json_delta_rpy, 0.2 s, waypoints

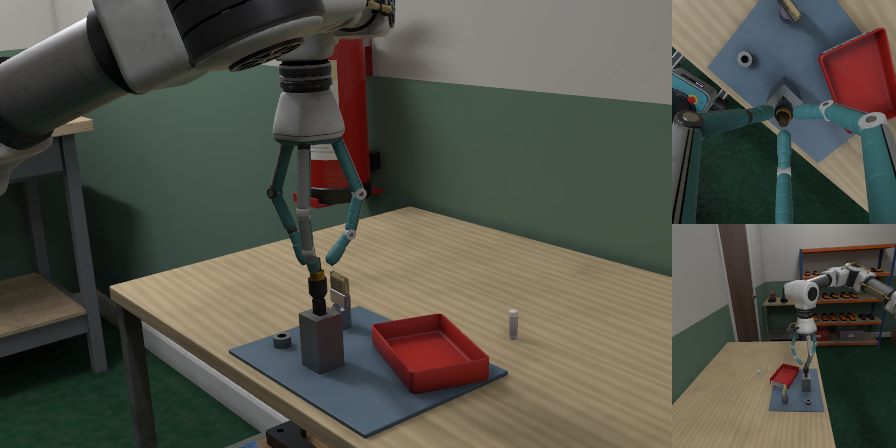R 463 -315 147, 0 0 -100, 8 -100 0, 23, tips 0 -18 199, 15 9 199, -16 9 200. Base. Camera -216 -1017 476, 68 67 -28, 69 -72 -5

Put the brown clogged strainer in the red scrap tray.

{"arm": {"position": {"x": -0.4, "y": 0.0, "z": -2.1}, "rotation": {"roll": 0.1, "pitch": -0.1, "yaw": 0.0}, "grip": 0.14, "thumb": {"thumb_x": 0.0, "thumb_y": -0.2, "thumb_z": 0.1}, "index": {"index_x": 0.4, "index_y": 0.1, "index_z": 0.1}, "middle": {"middle_x": -0.3, "middle_y": 0.3, "middle_z": 0.1}}, "base": {"forward": 0.1, "left": 0.1, "turn_left": 0.0}}
